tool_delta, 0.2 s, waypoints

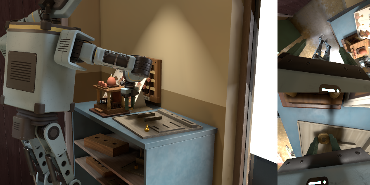R -52 539 2104, 0 100 0, 67 0 74, 37. L -547 190 2415, 0 100 0, 99 0 -17, 110. Base. Camera 610, 0 21 98, 100 0 0

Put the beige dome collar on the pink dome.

R519502455500500500463 L500500500
